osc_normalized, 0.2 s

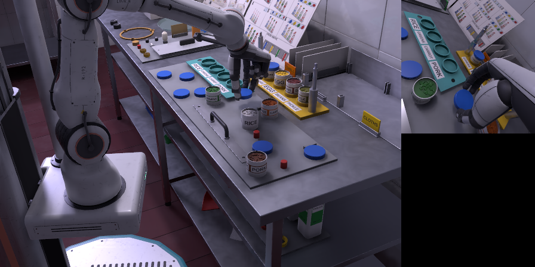R 508 337 68, -1 0 -100, 55 83 -1, 52, tips 22 29 177, 34 102 178, 9 102 178, -14 58 83, -31 59 75. Camera 378 -976 722, -1 85 -53, 100 -2 -5

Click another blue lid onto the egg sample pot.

[0.201, 0.170, 0.069, -0.002, 0.002, -0.202, 0.46, 0.000, 0.000, 0.000, 0.000, 0.000, 0.000, 0.000, 0.000, 0.000, -0.003, 0.006, -0.006, 0.000, 0.000, 0.000]
